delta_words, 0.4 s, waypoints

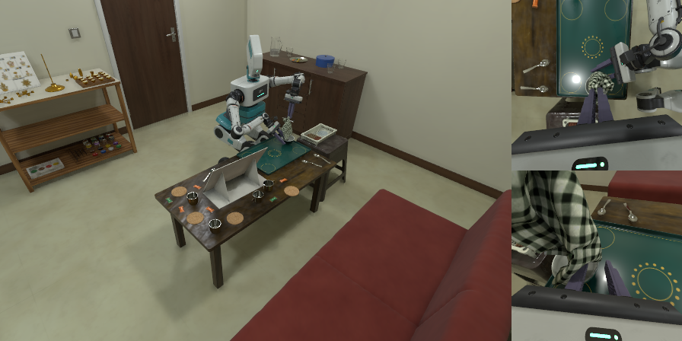R 263 1196 2039, 69 66 -31, -53 16 -83, 40. L 287 996 2083, -13 98 -17, -81 0 59, 7. Base. Camera 1245, 1 59 81, 100 -2 0

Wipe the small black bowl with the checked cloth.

R left 10 away 7 cw 14 L right 0 close 1 B500500500
